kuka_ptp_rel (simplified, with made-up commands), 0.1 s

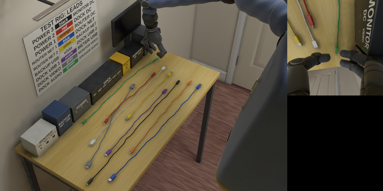R joints 72 44 -98 50 -70 -9 113, 855 -655 59, -4 -20 -98, 97 -26 1, 25, tips 0 -24 159, 15 22 160, -15 24 160. Torso joints 921. Base. Camera -13 810 1370, 39 -61 -69, -84 -55 0

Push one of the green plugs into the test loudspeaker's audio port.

PTP_REL {A1 -1.13, A2 -1.14, A3 0.02, A4 -2.33, A5 1.05, A6 0.45, A7 -1.02}
GRIP(33.1)
SET_middle({middle_x 0.0, middle_y -1.0, middle_z -0.8})
